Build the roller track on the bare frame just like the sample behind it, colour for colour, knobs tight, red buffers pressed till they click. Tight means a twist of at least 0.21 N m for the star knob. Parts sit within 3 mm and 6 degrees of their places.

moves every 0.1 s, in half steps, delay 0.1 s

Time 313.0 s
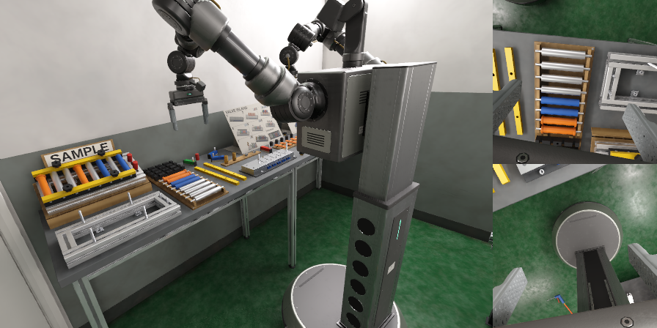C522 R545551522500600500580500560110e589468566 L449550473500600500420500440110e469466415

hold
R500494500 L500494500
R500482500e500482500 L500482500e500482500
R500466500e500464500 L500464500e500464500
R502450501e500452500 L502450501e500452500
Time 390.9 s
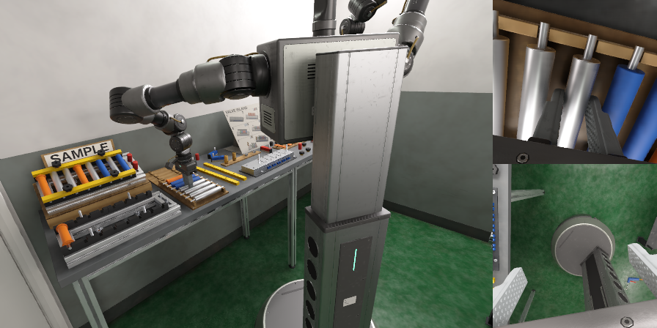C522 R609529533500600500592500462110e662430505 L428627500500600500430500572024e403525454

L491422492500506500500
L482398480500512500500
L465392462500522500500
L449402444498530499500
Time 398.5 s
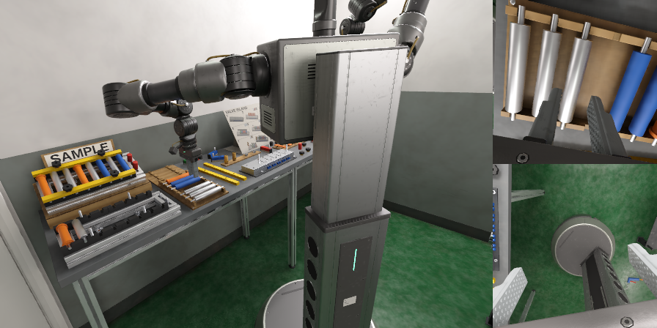C522 R609529533500600500592500462110e662430505 L437611495500600500430500572029e402521450

L500536500
hold
L501506498
L500500500
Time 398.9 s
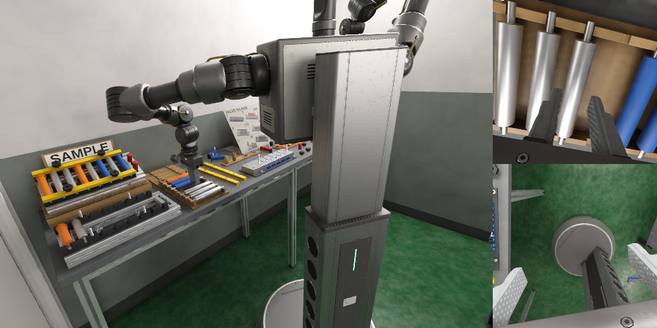C522 R609529533500600500592500462110e662430505 L437617495500600500431500572029e403524452

L500500500500498500500
hold
hold
L497510498
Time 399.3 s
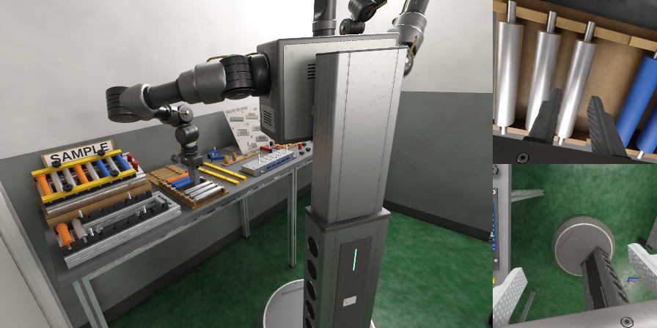C522 R609529533500600500592500462110e662430505 L437617495500600500430500571029e402524452

L493524493
L492534490
L494538491
L496532495
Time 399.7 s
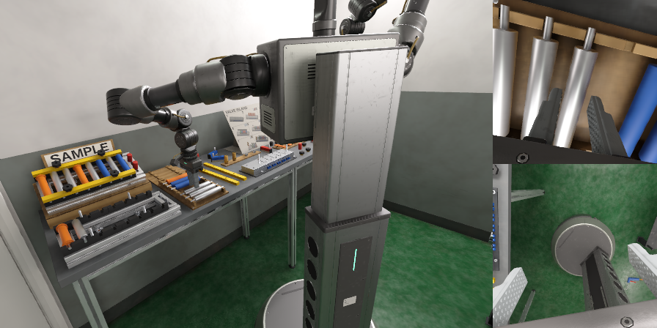C522 R609529533500600500592500462110e662430505 L436622493500600500430500571029e403526451

L497526498
L498512499
hold
hold
